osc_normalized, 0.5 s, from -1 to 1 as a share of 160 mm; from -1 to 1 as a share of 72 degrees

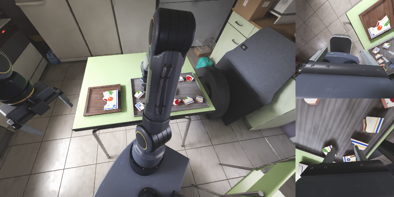R 230 -464 68, 1 0 -100, -93 37 -1, 61. L 373 -59 318, 0 0 -100, 0 -100 0, 110. Base. Head -60 55. Camera 7 -64 686, 28 -49 -82, -87 -49 0

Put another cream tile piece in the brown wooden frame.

[-0.775, -0.291, -0.028, 0.001, 0.000, -0.479, -0.11, 0.000, 0.000, 0.000, 0.000, 0.000, 0.000, -1.00, 0.000, 0.000, 0.000, 0.000, 0.000]
